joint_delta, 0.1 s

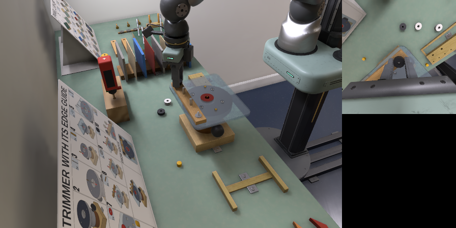R joints -25 37 -16 83 11 61 45, 608 151 173, 0 0 -100, -61 -79 0, 25. Torso joints 526. Base. Camera 837 805 641, -22 -72 -66, -94 33 -5

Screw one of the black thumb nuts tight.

R492501488500508501549475 B500500500
